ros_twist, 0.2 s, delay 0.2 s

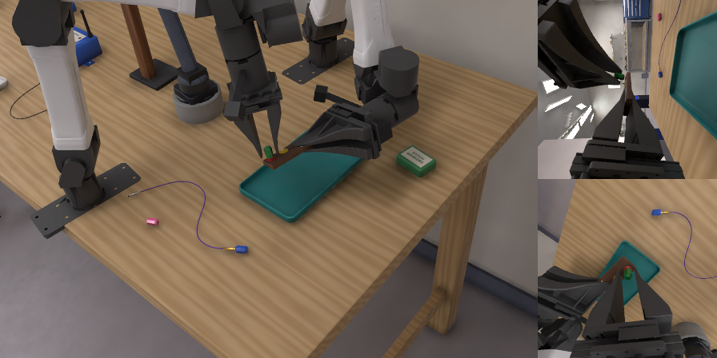R 329 -72 934, 24 0 -97, -58 -80 -14, 23. L 341 -14 912, -7 -100 -2, 24 0 -97, 7. Camera 902 -471 1533, -60 41 -69, 64 76 -10

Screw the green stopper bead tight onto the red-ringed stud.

right_twist: {linear: {x: -0.003, y: -0.002, z: -0.001}, angular: {x: 0.48, y: -0.01, z: -1.98}}
right_gripper: {position: 0.011}
left_twist: {linear: {x: 0.000, y: 0.000, z: 0.000}, angular: {x: 0.00, y: 0.00, z: 0.00}}
left_gripper: {position: 0.000}
